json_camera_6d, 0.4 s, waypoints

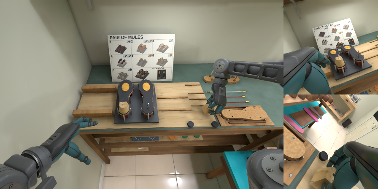R 368 72 694, -21 63 75, 3 77 -63, 37, tips 15 19 124, 23 71 125, 6 71 125, -10 41 59. L -165 150 417, 37 44 82, 2 87 -49, 96, tips 15 12 123, 21 -106 124, 4 -106 125, -13 -107 122. Head -46 50. Camera 1523, 0 -64 -77
{"right": {"position": [0.368, 0.072, 0.694], "rotation": [0.978, 0.107, 0.182, 0.034, 0.772, -0.634], "gripper": 0.037, "thumb": [0.015, 0.019, 0.124], "index": [0.023, 0.071, 0.125], "middle": [0.006, 0.071, 0.125], "ring": [-0.010, 0.041, 0.059]}, "left": {"position": [-0.165, 0.150, 0.417], "rotation": [0.928, -0.200, -0.313, 0.025, 0.873, -0.487], "gripper": 0.096, "thumb": [0.015, 0.012, 0.123], "index": [0.021, -0.106, 0.124], "middle": [0.004, -0.106, 0.125], "ring": [-0.013, -0.107, 0.122]}, "head": [-0.810, 0.877]}

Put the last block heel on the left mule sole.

{"right": {"position": [0.287, 0.050, 0.662], "rotation": [0.977, 0.107, 0.182, 0.034, 0.772, -0.635], "gripper": 0.022, "thumb": [0.015, 0.038, 0.120], "index": [0.023, 0.064, 0.123], "middle": [0.006, 0.061, 0.122], "ring": [-0.010, 0.042, 0.056]}, "left": {"position": [-0.166, 0.150, 0.417], "rotation": [0.929, -0.201, -0.312, 0.025, 0.873, -0.487], "gripper": 0.096, "thumb": [0.015, 0.012, 0.123], "index": [0.021, -0.106, 0.124], "middle": [0.004, -0.106, 0.125], "ring": [-0.013, -0.107, 0.122]}, "head": [-0.808, 0.878]}
